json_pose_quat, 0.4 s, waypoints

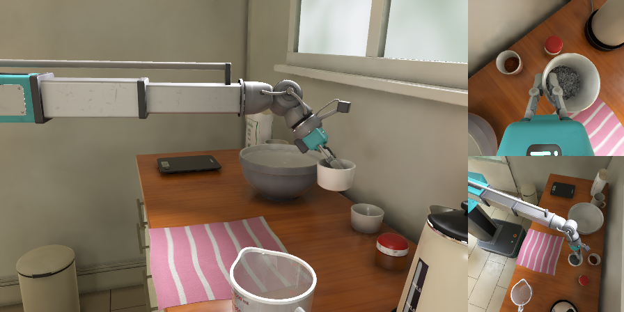R 981 -240 188, 50 -47 -73, -61 -78 8, 7. Camera 522 -933 446, 29 92 -28, 96 -29 2
{"arm": {"position": [0.981, -0.240, 0.188], "rotation": [0.156, 0.884, -0.289, 0.334], "gripper": 0.007}}

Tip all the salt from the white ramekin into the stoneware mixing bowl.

{"arm": {"position": [0.982, -0.232, 0.188], "rotation": [0.158, 0.882, -0.292, 0.334], "gripper": 0.000}}
